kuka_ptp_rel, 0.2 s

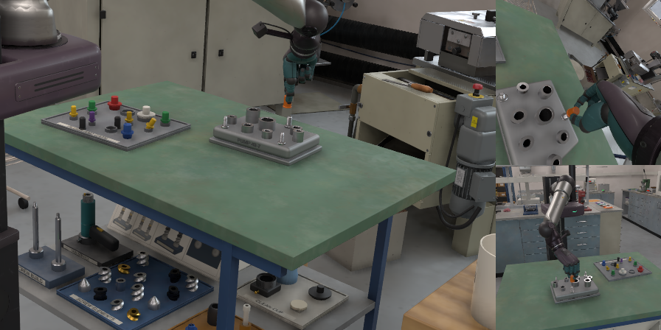R joints 8 80 -33 47 -97 -53 88, 749 -148 117, 2 2 -100, 85 52 3, 5, tips 16 33 124, 16 60 125, 7 45 63, -10 43 56, -22 42 50. Torso joints 877. Base. Camera -863 -917 621, 82 44 -36, 49 -87 7

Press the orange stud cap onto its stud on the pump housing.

PTP_REL {A1 0.29, A2 1.10, A3 0.02, A4 -0.96, A5 0.18, A6 0.23, A7 0.54}
GRIP(0.0)
